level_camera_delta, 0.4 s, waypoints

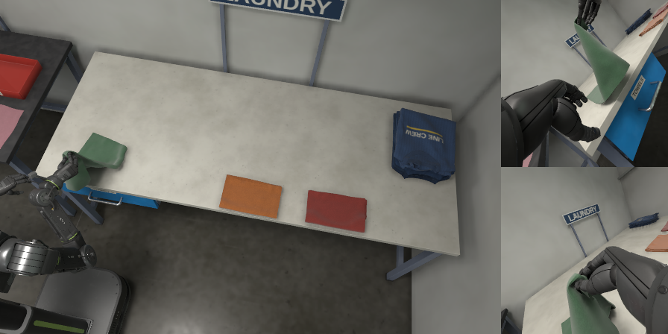R -706 1379 740, -23 34 91, 94 -17 30, 0, tips 13 32 105, 18 44 106, 4 44 107, -11 38 103, -23 40 92. L -960 1564 685, 35 86 36, -61 50 -61, 50, tips 13 -8 104, 18 -71 105, 3 -71 105, -10 -71 102, -23 -72 92. Base. Camera 2467, 2 89 45, 100 -2 0

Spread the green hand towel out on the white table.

R503503506499501500500t503526488i498485494m500490495r500500500l500500500 L503502504498500501499t500500500i500500500r500500500
